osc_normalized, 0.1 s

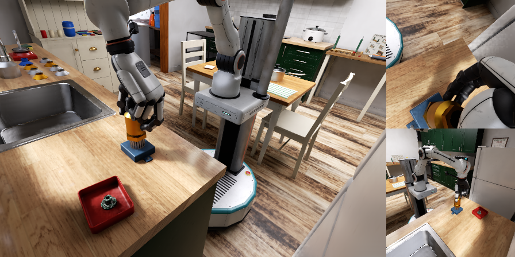R 664 67 137, 15 -33 -93, -39 84 -37, 58, tips 22 25 177, 34 104 178, 8 103 178, -14 57 93, -30 56 85. Base. Camera 946 528 449, -65 -53 -55, -67 74 7

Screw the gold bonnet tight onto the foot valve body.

[0.000, 0.000, 0.000, 0.001, -0.001, -0.124, 0.41, 0.006, 0.054, -0.020, -0.003, -0.029, -0.006, 0.000, -0.028, -0.011, 0.000, 0.000, 0.000, 0.000, 0.000, 0.000, 0.000, 0.000, 0.000]
